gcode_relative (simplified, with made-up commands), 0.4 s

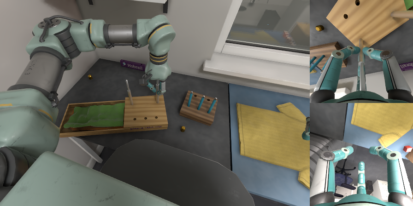R 346 -309 250, 0 0 -100, -17 -99 0, 44, tips 0 -30 147, 26 15 147, -26 15 147. L 479 147 133, 1 1 -100, -24 97 0, 7, tips 0 12 145, 11 -5 146, -10 -5 146. Base. Head 19 52. Camera 96 24 559, 58 21 -79, 33 -94 0

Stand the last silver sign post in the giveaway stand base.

T1 G91 G1 X0.0 Y0.0 Z0.0 A0.0 B0.0 C0.0 S43.9
T2 G91 G1 X0.3 Y-1.1 Z-21.8 A0.0 B0.0 C0.0 S0.0
